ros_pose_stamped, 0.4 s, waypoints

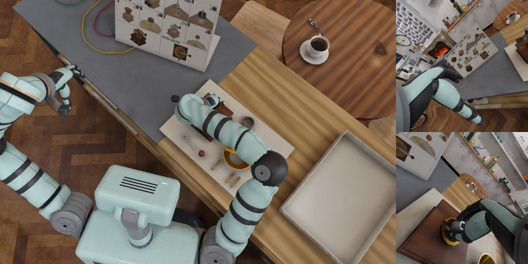R 577 -107 116, 0 -1 -100, 80 -60 1, 24, tips 14 19 104, 18 55 105, 3 57 106. L 445 247 371, 0 0 -100, -100 0 0, 81, tips 13 10 103, 18 -89 104, 3 -90 105. Base. Camera 184 -149 1073, 30 6 -95, 22 -98 0
right_pose: {position: {x: 0.5767, y: -0.1072, z: 0.1160}, orientation: {x: 0.895, y: 0.446, z: 0.000, w: 0.004}}
right_gripper: {position: 0.0240}
right_thumb: {thumb_x: 0.0135, thumb_y: 0.0193, thumb_z: 0.1045}
right_index: {index_x: 0.0176, index_y: 0.0546, index_z: 0.1049}
right_middle: {middle_x: 0.0034, middle_y: 0.0572, middle_z: 0.1055}
left_pose: {position: {x: 0.4450, y: 0.2470, z: 0.3712}, orientation: {x: 0.707, y: -0.707, z: 0.000, w: 0.001}}
left_gripper: {position: 0.0806}
left_thumb: {thumb_x: 0.0127, thumb_y: 0.0103, thumb_z: 0.1033}
left_index: {index_x: 0.0178, index_y: -0.0890, index_z: 0.1043}
left_middle: {middle_x: 0.0034, middle_y: -0.0895, middle_z: 0.1053}
base: {forward: 0.0000, left: 0.0000, turn_left: 0.000}

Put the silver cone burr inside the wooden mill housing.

right_pose: {position: {x: 0.5772, y: -0.1068, z: 0.1062}, orientation: {x: 0.895, y: 0.446, z: 0.000, w: 0.004}}
right_gripper: {position: 0.0095}
right_thumb: {thumb_x: 0.0140, thumb_y: 0.0353, thumb_z: 0.1004}
right_index: {index_x: 0.0171, index_y: 0.0474, index_z: 0.1031}
right_middle: {middle_x: 0.0039, middle_y: 0.0493, middle_z: 0.1027}
left_pose: {position: {x: 0.4448, y: 0.2472, z: 0.3713}, orientation: {x: 0.707, y: -0.707, z: 0.000, w: 0.001}}
base: {forward: 0.0001, left: -0.0001, turn_left: 0.000}
